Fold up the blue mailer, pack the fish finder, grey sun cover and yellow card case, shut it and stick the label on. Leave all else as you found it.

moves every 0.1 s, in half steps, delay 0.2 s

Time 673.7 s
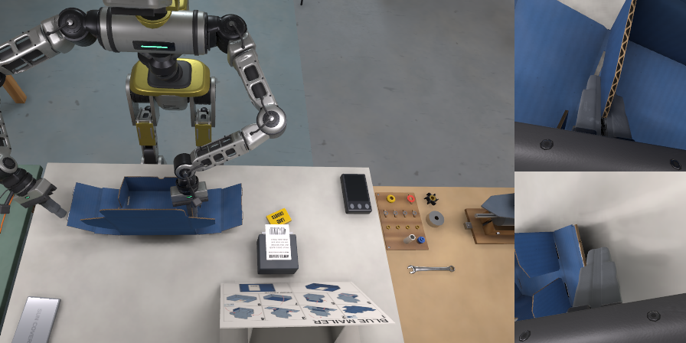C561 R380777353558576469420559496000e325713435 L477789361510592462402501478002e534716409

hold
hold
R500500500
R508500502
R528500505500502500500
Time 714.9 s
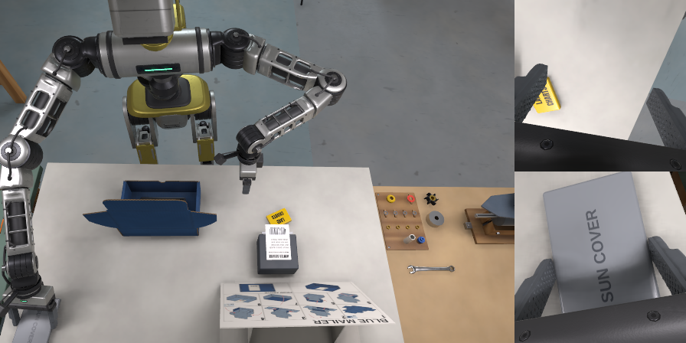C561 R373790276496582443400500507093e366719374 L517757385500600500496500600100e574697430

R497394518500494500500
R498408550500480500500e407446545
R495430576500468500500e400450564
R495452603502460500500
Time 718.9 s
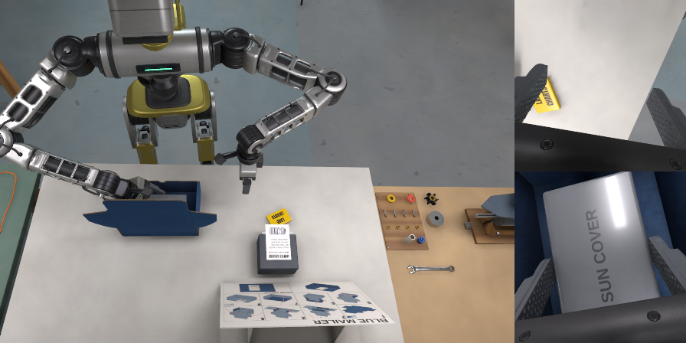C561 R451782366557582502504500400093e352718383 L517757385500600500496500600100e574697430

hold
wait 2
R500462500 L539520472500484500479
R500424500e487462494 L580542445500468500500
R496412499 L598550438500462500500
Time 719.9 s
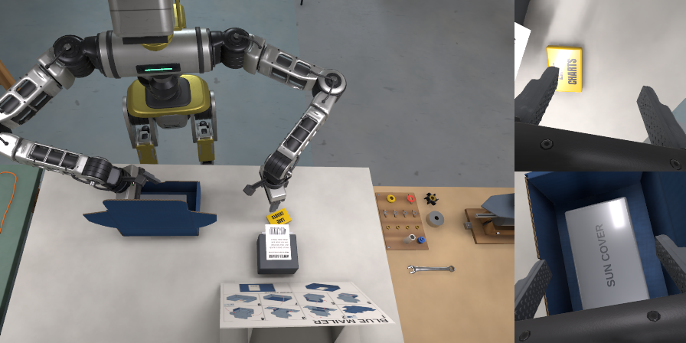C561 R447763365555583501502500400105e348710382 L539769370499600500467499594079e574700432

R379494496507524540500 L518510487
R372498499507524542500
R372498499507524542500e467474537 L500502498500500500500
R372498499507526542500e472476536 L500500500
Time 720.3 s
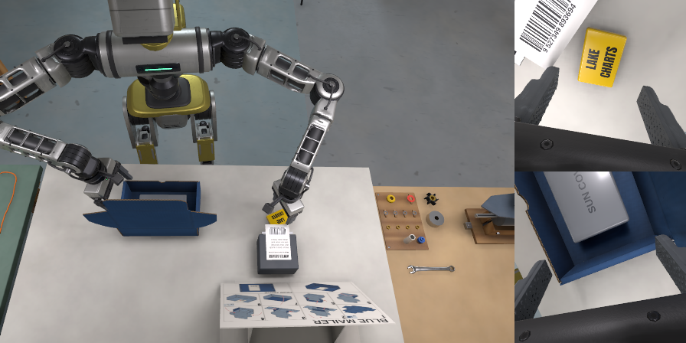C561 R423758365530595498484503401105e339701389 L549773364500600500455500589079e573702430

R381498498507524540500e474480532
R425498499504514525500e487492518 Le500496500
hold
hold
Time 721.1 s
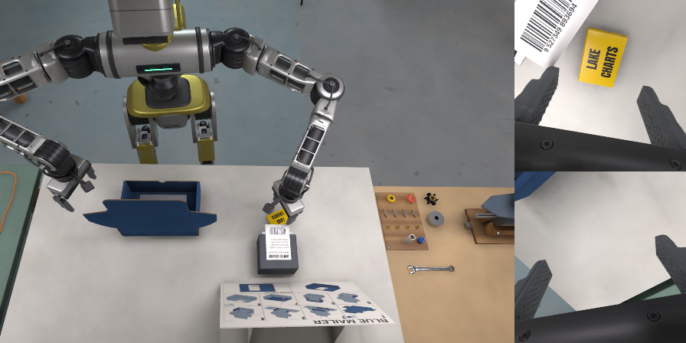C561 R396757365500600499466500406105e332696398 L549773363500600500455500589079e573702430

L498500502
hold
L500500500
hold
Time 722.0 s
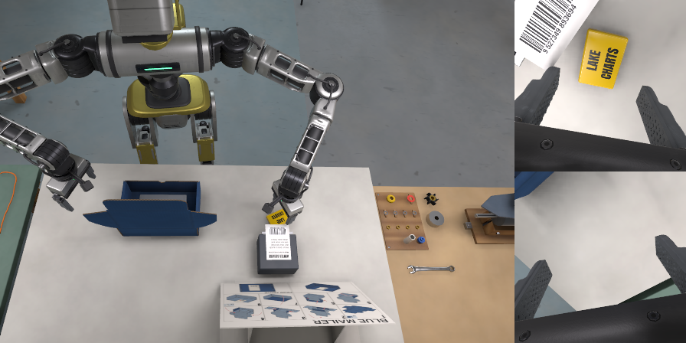C561 R395757365500600499466499406105e332696398 L549774363501600497454503589078e573702430

R505500495502500500500 L501570494
R503504496 L502502498504500501500
L505508493504500501497
hold
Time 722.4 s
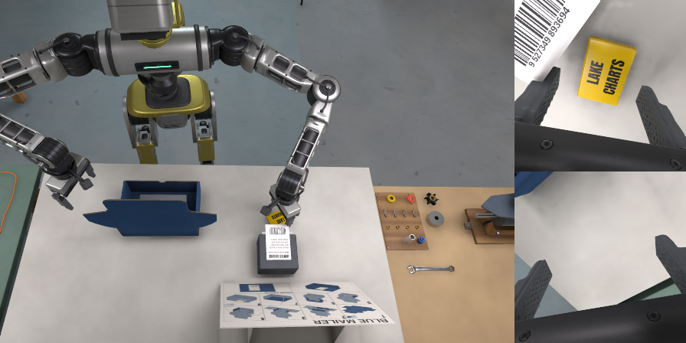C561 R395757366501600499466499406105e332696398 L549782363503600492453509588080e572705430

R498496500
R503500494 L500512500
hold
L502508502
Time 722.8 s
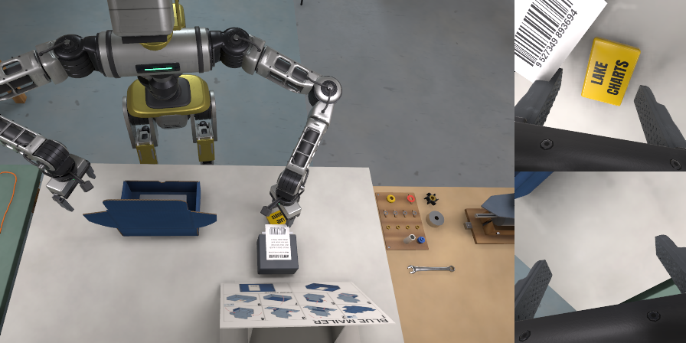C561 R395757365500600500466500406105e332696398 L549782362503600491453509588073e573705430

hold
L502506502
L501504504
L501502504
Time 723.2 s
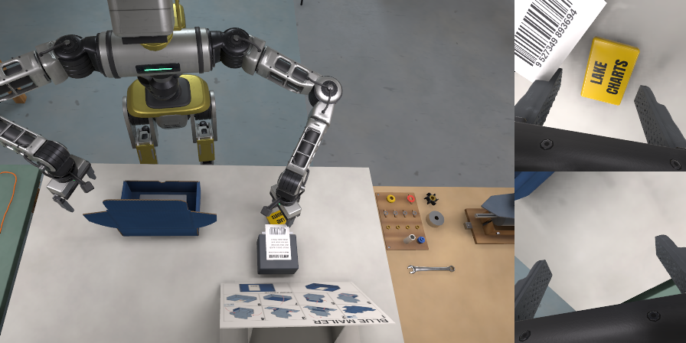C561 R396758365500600500466500406105e332696398 L549782362503600492453509588074e573705430

hold
L499484504502500500505
L499450506
L499436504
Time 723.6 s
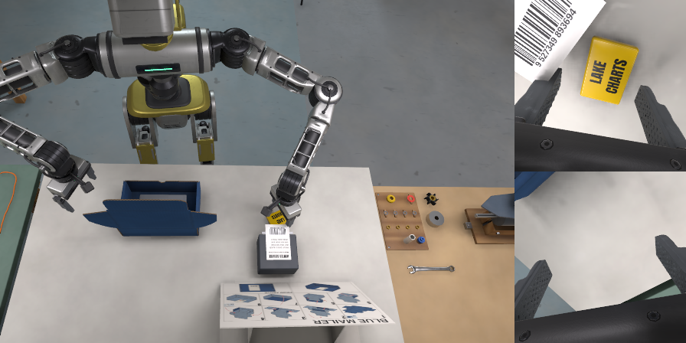C561 R396758365500600500466500406105e332696398 L549781362502600493453507588075e573705430

L499462506
R500500500
hold
hold
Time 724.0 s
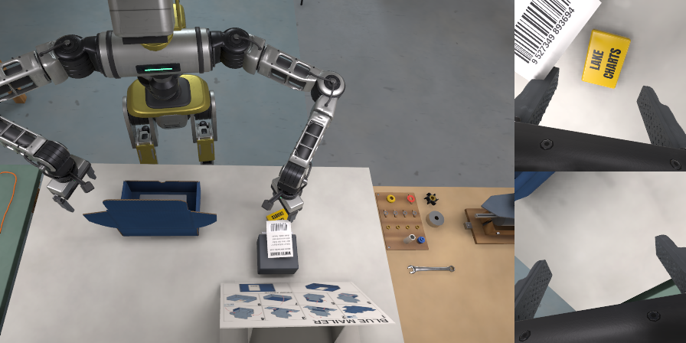C561 R396758365500600500466500406105e332696398 L549772363502600493453507588080e574702432

hold
hold
hold
hold
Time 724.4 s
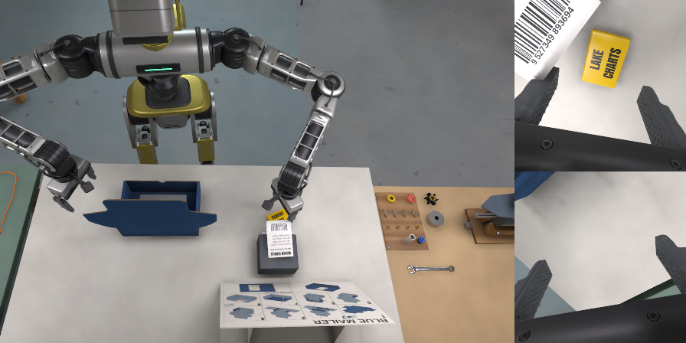C561 R396757365500600500466500406105e332696398 L549772363502600493453507588080e574702432

L500532502508500503500
L500564502513502504500
L500576502511502504500e485520471
L500568502e487520480
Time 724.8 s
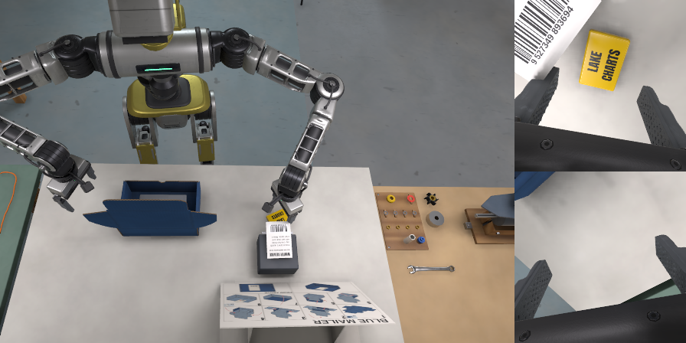C561 R396757365500600500466500406105e332696398 L549777364501600497453503588080e573703431

R500502500 L499564504504500501500
L499550506
L500524502504500501500
hold
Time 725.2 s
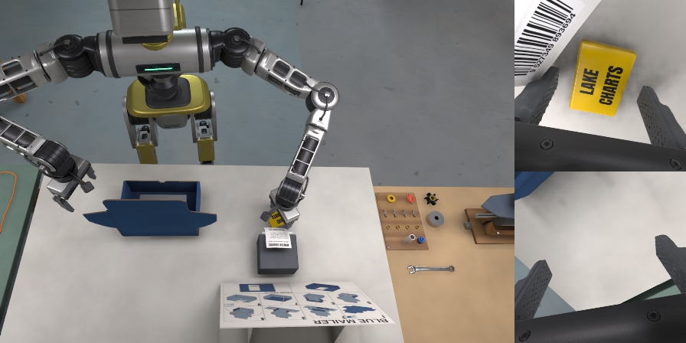C561 R396758365500600500466500406105e332696398 L549790364500600500454500589080e571708427

hold
hold
hold
hold
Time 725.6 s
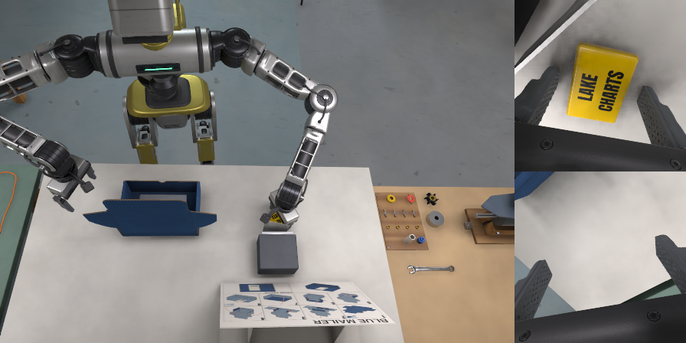C561 R396758365500600500466500406105e332696398 L549792364500600501454499589079e570709426

L500502500500500500460
L500502500500500500460
L500500500500500500460
L500500500500500500490
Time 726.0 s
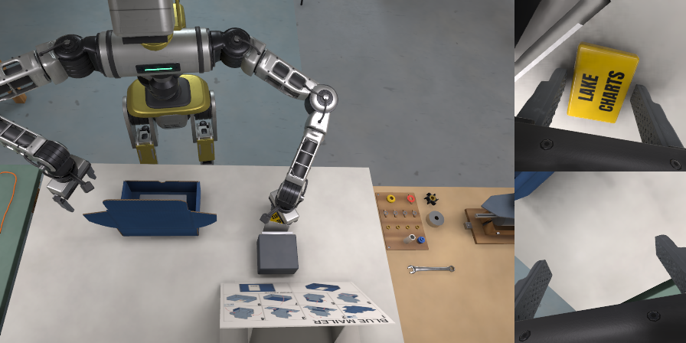C561 R396758365500600500466500406105e332696398 L549792364500600501454499589052e570709426

L500484500500500500490
L498434500502500500490
L484394499500496500500
L447402501500482500500
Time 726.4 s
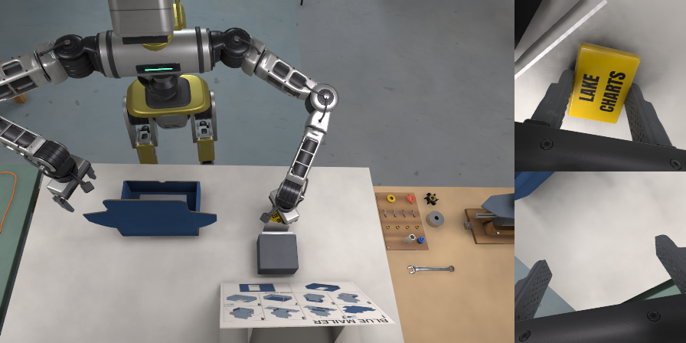C561 R396758365500600500466500406105e332696398 L549789364500600501454499589051e570709427

L410428503502470500500e492476474
L384454501502462500500
L374472501500458500500
L370478502500458500500
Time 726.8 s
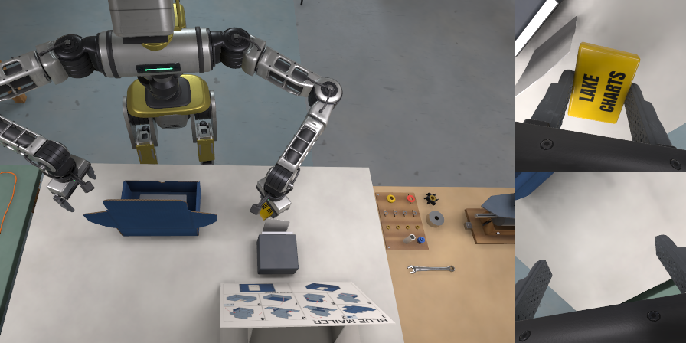C561 R396758365500600500466500406105e332696398 L535770364500600501440499580051e571702426

L372480502500456502500
L372486502500456502500
L369492504500456502500e433508428
L370498502500456500500e423508428
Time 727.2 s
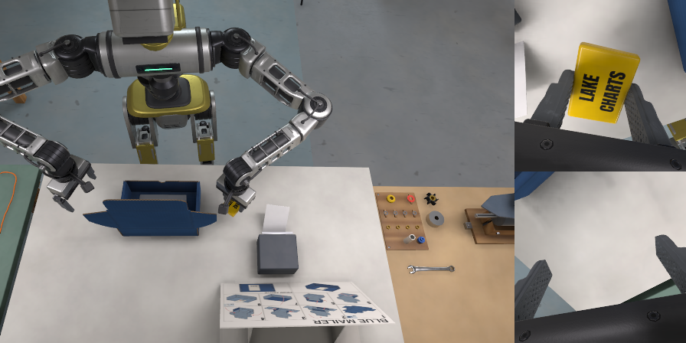C561 R396758365500600500466500406105e332696398 L506765365499600501417499556051e563703412

L370502502500456500500e412514432
L370506502500458502500e407520441
L372506502500458502500e399516448
L372506502500456502500
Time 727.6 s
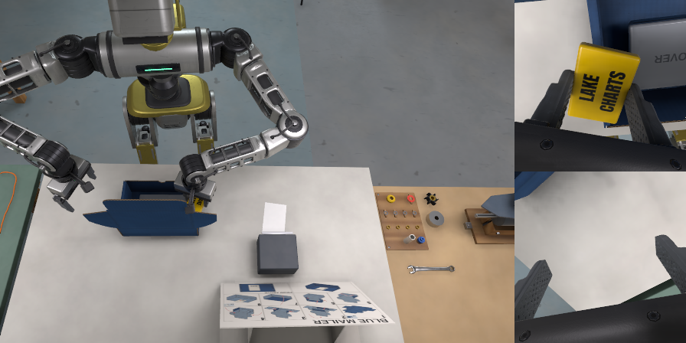C561 R396758365500600500466500406105e332696398 L477765365499600501403499526051e546706397

L386506503500462500500
L437504501500480500500
L484500499498494502500
hold
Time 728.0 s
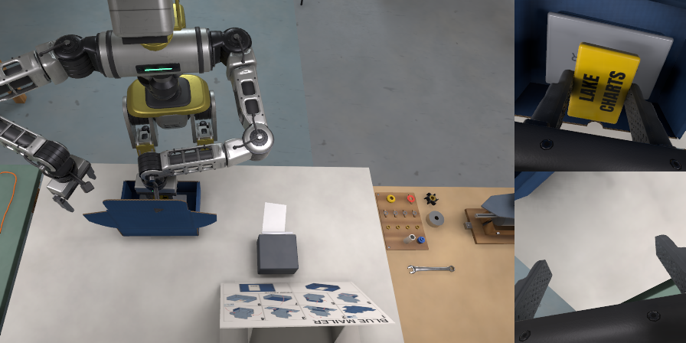C561 R395758365500600500466500406105e332696398 L451766366499600501400499498051e522709387

hold
hold
hold
hold
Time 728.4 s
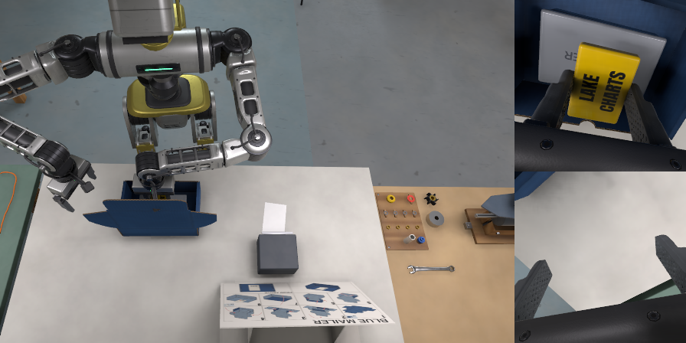C561 R396758365500600500466500406105e332696398 L451766366498600500400498496051e521710387

L502500498
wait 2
L500528500
L500554500
L500560502
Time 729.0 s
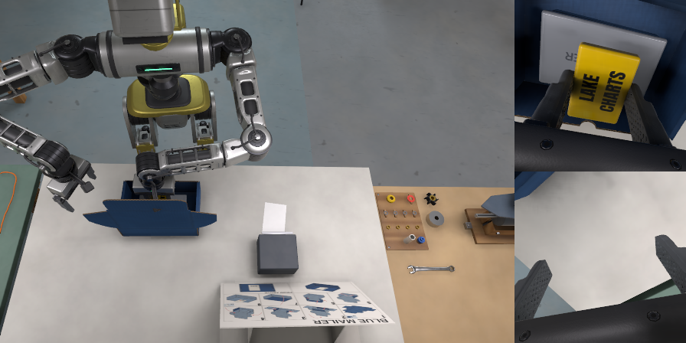C561 R396758365500600500466500406105e332696398 L451766366498600500400498496051e521710387

L500550500
L500536500
L500522500
L500510500
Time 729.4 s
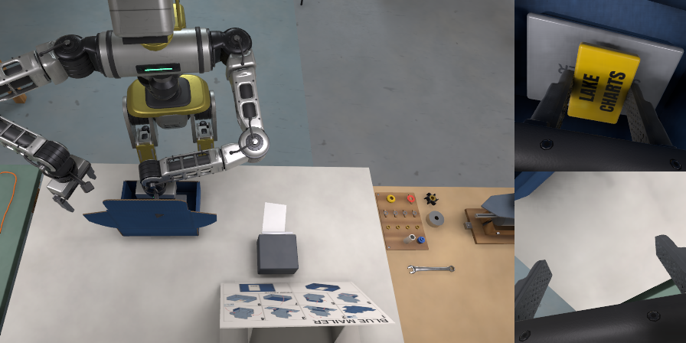C561 R396758365500600500466500406105e332696398 L451778366499600500400499496051e520716388

L500504500500500500512
hold
hold
hold
